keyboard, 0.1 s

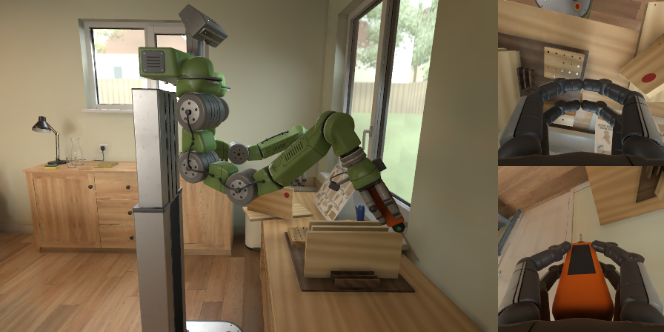R 349 256 672, 54 82 -20, 35 0 94, 28, tips 18 -21 144, 18 23 145, -18 27 146, -18 -24 145. L 237 380 1349, -1 100 -5, -17 5 98, 0, tips 19 8 130, 18 -5 130, -18 -8 131, -18 8 132. Base. Camera 1362, 0 20 98, 100 -1 0

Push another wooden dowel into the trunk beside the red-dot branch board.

R> x15 index 1 0 0 L> d1 w4 q4
